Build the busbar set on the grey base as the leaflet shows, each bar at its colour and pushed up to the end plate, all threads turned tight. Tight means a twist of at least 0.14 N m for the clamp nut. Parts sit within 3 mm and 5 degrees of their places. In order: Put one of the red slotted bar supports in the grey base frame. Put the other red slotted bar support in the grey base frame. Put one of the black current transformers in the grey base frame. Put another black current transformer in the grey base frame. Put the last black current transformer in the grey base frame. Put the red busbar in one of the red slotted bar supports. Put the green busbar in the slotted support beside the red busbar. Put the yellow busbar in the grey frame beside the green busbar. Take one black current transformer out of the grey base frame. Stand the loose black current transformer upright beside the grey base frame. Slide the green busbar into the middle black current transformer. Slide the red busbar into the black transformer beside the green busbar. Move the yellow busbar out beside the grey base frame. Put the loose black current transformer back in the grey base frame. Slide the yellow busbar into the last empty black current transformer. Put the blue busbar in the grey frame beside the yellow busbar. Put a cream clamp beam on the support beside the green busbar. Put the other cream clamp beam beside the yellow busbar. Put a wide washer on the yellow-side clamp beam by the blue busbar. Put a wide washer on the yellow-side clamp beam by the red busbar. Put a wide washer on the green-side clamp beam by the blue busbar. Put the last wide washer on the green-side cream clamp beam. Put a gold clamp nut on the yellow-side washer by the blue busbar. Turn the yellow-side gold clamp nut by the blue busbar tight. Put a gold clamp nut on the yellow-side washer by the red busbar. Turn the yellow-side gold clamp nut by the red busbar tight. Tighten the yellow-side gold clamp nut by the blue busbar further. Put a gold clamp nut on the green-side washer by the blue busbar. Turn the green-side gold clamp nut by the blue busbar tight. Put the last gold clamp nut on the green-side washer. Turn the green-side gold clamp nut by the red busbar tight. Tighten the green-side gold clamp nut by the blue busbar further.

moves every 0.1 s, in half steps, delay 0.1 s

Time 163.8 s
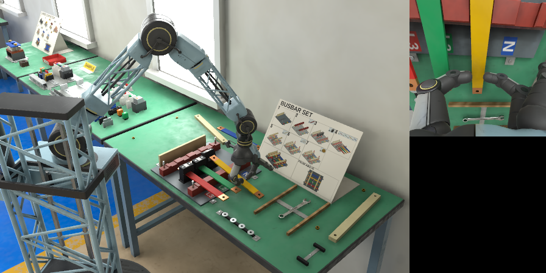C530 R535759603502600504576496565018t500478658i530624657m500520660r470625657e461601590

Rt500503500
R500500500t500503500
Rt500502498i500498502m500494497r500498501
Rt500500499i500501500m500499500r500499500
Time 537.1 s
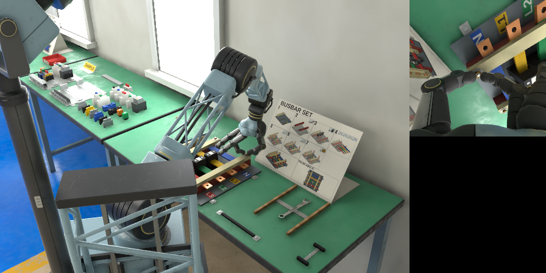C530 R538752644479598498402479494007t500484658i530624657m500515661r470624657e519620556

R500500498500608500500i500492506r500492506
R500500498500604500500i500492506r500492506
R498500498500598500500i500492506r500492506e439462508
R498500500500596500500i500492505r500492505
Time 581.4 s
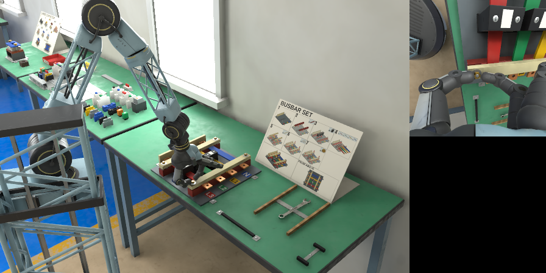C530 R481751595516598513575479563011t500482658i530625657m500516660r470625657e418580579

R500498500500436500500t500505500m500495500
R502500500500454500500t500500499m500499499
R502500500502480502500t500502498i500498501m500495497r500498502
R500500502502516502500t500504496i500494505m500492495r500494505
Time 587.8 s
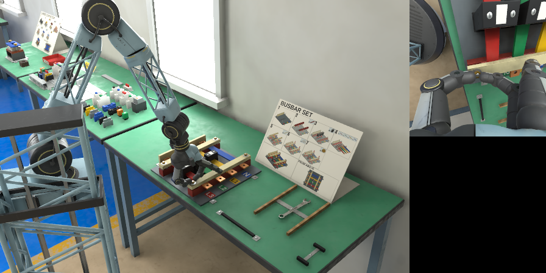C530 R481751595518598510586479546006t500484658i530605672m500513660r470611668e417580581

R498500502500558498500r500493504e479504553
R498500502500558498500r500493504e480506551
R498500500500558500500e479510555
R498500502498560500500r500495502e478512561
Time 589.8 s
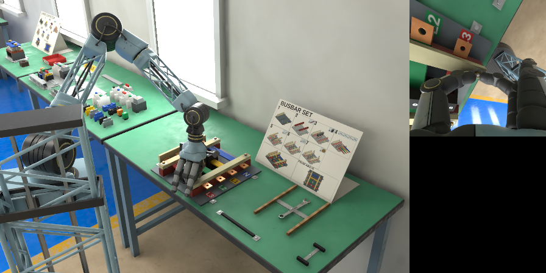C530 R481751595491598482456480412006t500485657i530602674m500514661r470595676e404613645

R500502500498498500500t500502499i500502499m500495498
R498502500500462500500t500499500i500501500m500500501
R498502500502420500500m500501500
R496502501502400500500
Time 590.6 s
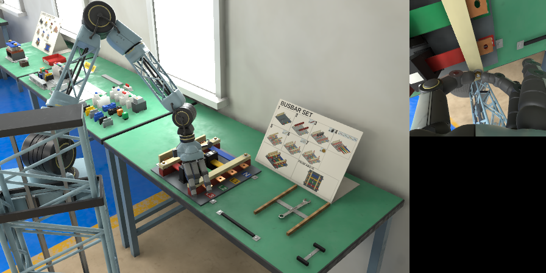C530 R481752595511598482553479418012t500481657i530606672m500517661r470598675e402595627

R498498498502422500500i500509494r500512494
R498498498502428500500i500512491m500500499r500515491
R500498500500434500500i500512491r500516490
R500498498500438500500i500505496m500499500r500514490
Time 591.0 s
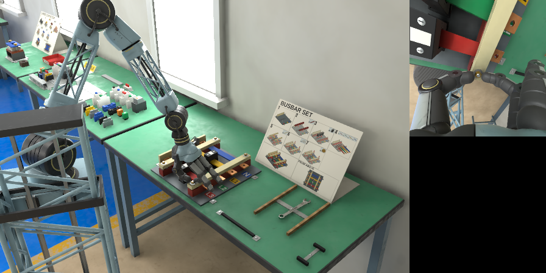C530 R481752595518598490586479453013t500481657i530612667m500518660r470611668e406587613

R500500500502442500500i500505496r500510492e525478428
R500500498502442500500i500505496r500506495e524482434
R500498498502442500500i500512490e524486438
R500498498502444502500r500502498
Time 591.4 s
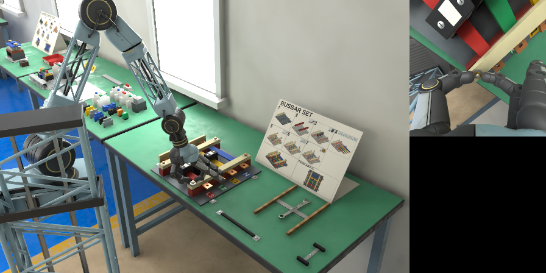C530 R481752595521598500598479501013t500481657i530617664m500517660r470624658e412582596

R500500498502444502500e524492438
R500500498500442500500i500503497r500501499
R498500500500440500500r500503497e520496449
R500498498502442502500e520498453
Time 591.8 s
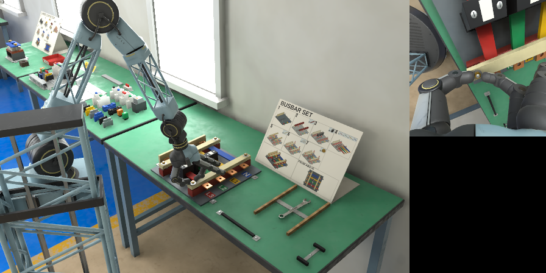C530 R481752595520598507591479537013t500481657i530624657m500517660r470622659e415581586

R502500500502442502500t500502501m500497500r500502498
R502500498502440500500t500505501m500495500
R500500498500436500500m500495500
R500500498500438500500t500499500m500495500r500503497
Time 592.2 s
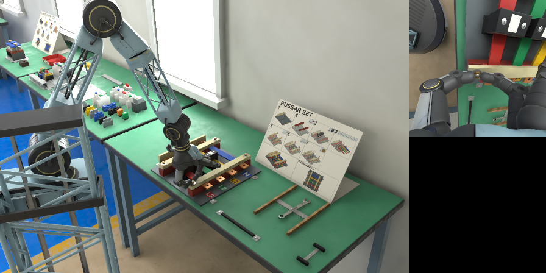C530 R481752595515598515566479572008t500483658i530625657m500514661r470622660e420580576

R502500500502456502500t500502498i500499501m500495497
R502500500502482502500t500508495i500494505m500487492r500499500
R500500500500520500500t500513492i500493506m500480486r500496503
R498500502500552500500t500514492i500492506m500478485r500494505
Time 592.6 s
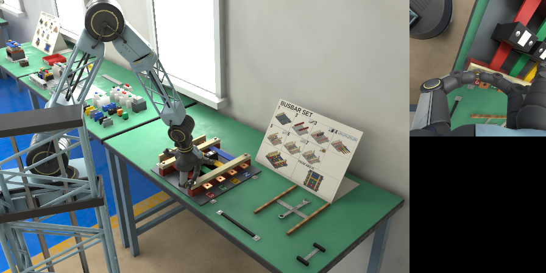C530 R481752595510598518546479586006t500484658i530622660m500513661r470618663e423581569

R498500502500568500500t500515491i500492506m500477484r500495504
R498500502500568500500i500492506r500496503
R498500502500562500500i500492505r500496502
R498500502500560500500i500492505r500497502e478500551
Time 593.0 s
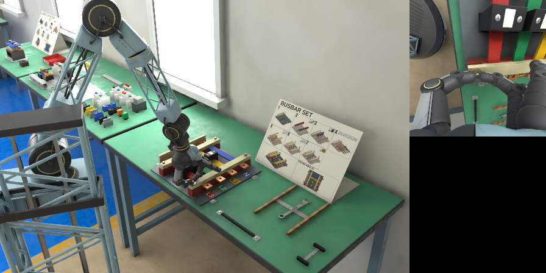C530 R481752595518598511583479551005t500484658i530611668m500513661r470610669e418580580

R498500502498560500500i500492505m500476484r500498501e478502551
R498500502498560500500i500492505r500495503
R498500502500562500500i500492505e478508561
R498500502500562500500i500493503r500495503e477510559
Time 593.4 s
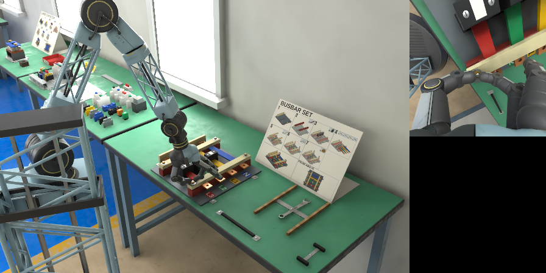C530 R481752595520598503596479517005t500484658i530602673m500513661r470606671e415581589

R498500502500560500500e477512559
R498500502498560498500e478514561
R498500502498560498500t500514491i500498501m500476483r500498501
R500502502500562500500e477522570
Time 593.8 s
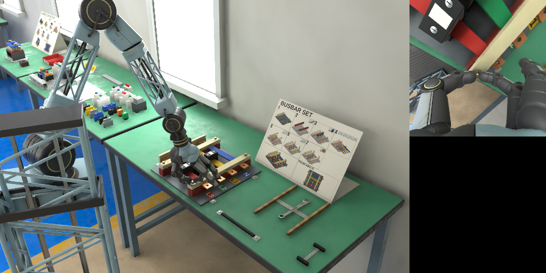C530 R481752595520598493592479468005t500484658i530596675m500513661r470602673e409584604

R500502502500566500500
R500502502498570500500
R500502502498574498500r500499500
R500502502498586498500
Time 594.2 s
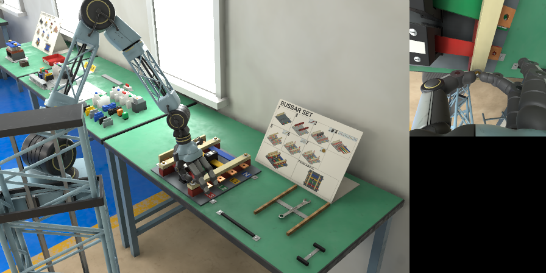C530 R481752595514598486570480432005t500485658i530595676m500513661r470601674e405589617

R500502500500598498500r500498501e483560589
R500502500498602498500r500497501
R502502500498602500500
R502502500498604500500
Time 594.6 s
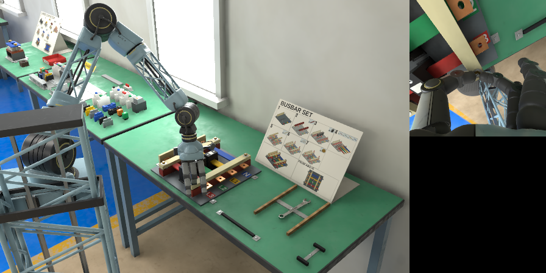C530 R481752595501598479508479403005t500485658i530595676m500513661r470598675e402601635

R502500500500602498500r500497501
R500500500500568498500
R500500500500528500500
hold
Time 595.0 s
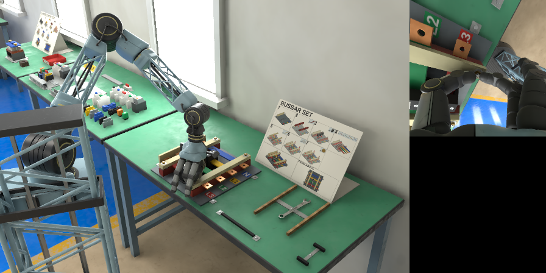C530 R481752595490598482453480414005t500485658i530595676m500513661r470595676e404613645

hold
R500502500498504498500t500511493m500479486
R500502500498500498500t500504498m500492496
R498502500500464500500t500499500m500500501
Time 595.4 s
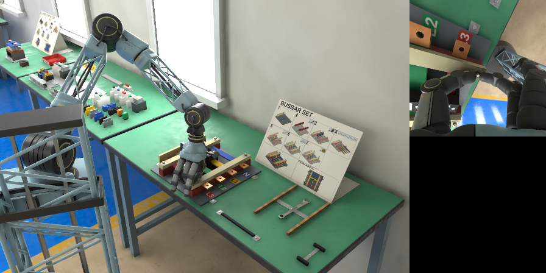C530 R481752595490598482452479415005t500485658i530595676m500513661r470595676e404614646

R498502500500422500500m500501500
R498502500500398500500t500498500
R496502501500394500500m500501500
R498500500502398500500t500497500m500503500
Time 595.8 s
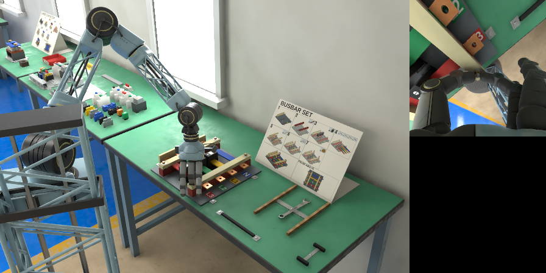C530 R481752595501598479506479402008t500483658i530595676m500515661r470595676e402606640

R498500500502402500500t500496500m500504500
R498500500500410500500m500504500
R498498500500418500500t500498500i500504498m500502500r500504498
R498498498500424500500
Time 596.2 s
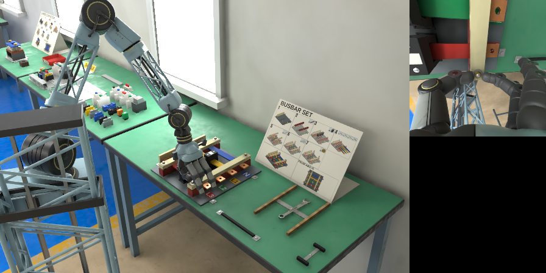C530 R481752595514598485568479430015t500480658i530595676m500519661r470595676e403592623

R500498498502432500500i500512494m500499499r500512494
R500500498502438500500t500501500i500516491r500519489
R500498500502442500500i500516490m500499499r500519488
R498498498502442500500i500516489r500515490e522482435
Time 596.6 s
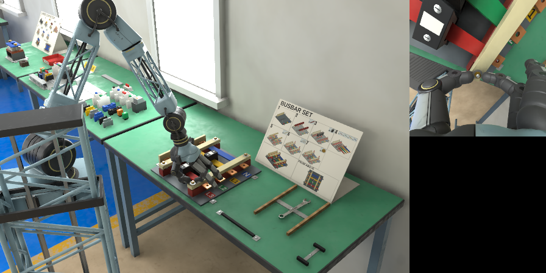C530 R481752595520598493594479472015t500480658i530609669m500518660r470610668e409585605

R500498498502442502500i500512491m500499500r500510493
R500500500500440502500i500508494r500506495e523490441
R501500496500442500500i500503497e521492443
R498500498502442500500i500502498r500503497e523494443
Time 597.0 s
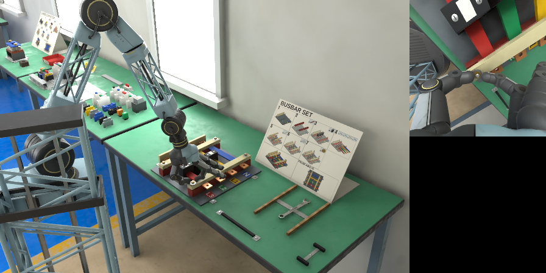C530 R481752595521598502597479514013t500481658i530623659m500517660r470622659e413581592

R500500498502442502500
R502500498502442502500e522498449
R502500500502442500500t500503500m500496500r500503497
R500500500500440500500t500505500m500495500
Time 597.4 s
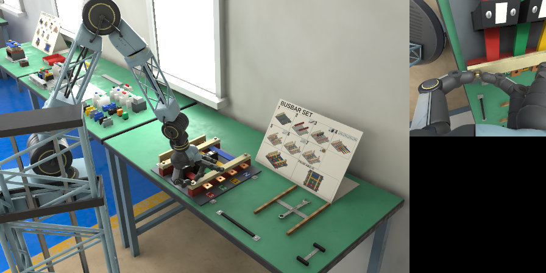C530 R481752595517598512579479558012t500481658i530624657m500517660r470622660e419580579

R502498498500438500500m500495500
R500500500502444502500t500499500m500495500
R502500500502462500500t500502498i500499500m500495497r500503497
Rt500508495i500495505m500487492r500500499
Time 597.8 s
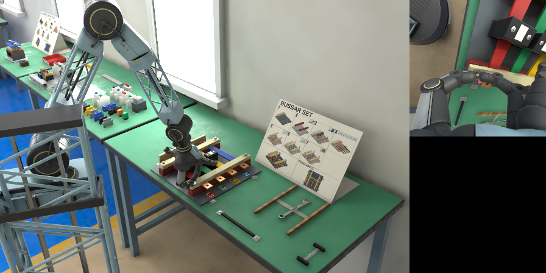C530 R481752595511598517553479582006t500483658i530624657m500513661r470621660e422581571

R500500500500522500500t500513492i500493506m500480486r500496503
R498500500500554502500t500514492i500492506m500478485r500494505
R498500500500568500500t500515491i500492506m500477484r500495504
R498500500500566500500i500492506m500476484r500496503
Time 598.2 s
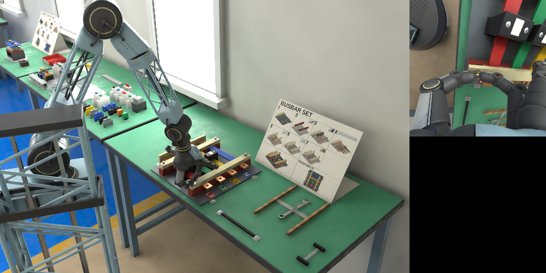C530 R481752595515598515569479569007t500483658i530616664m500513661r470613667e421581573

R498502500500562500500i500492505m500476483r500496502e480500551
R500502500498562500500i500492505r500497502e482502551
R500502500498560500500i500492505r500498501
R498502502498562500500i500492505r500495503e478506561
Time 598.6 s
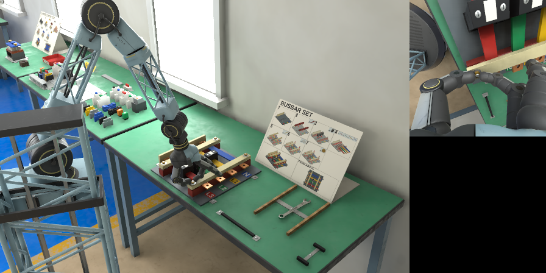C530 R481752595519598507593479531006t500483658i530607670m500513661r470609670e417580583

R498502502500562500500i500492504r500496503
R498502502500562498500t500514492r500496503e476512566
R498502502498560498500e476514566
R500502502498554500500i500496501r500502498
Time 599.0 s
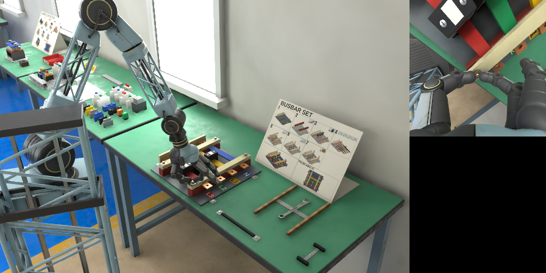C530 R481752595521598498597479487005t500484658i530598675m500513661r470605672e412582596

R500502500498534500500e489510536
hold
R500502498500502500500
hold
